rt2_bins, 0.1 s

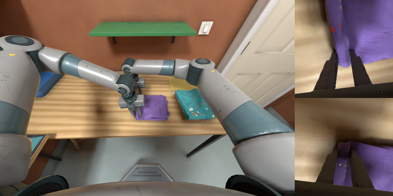R 600 59 18, 0 -14 -99, 0 -99 14, 26. L 455 60 18, 0 -14 -99, 0 -99 14, 26. Base. Head 0 49. Camera 133 1 556, 66 0 -75, 0 -100 0

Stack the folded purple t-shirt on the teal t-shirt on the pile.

0 128 127 128 128 128 128 211 128 127 128 128 128 128 211 128 128 128 128 128
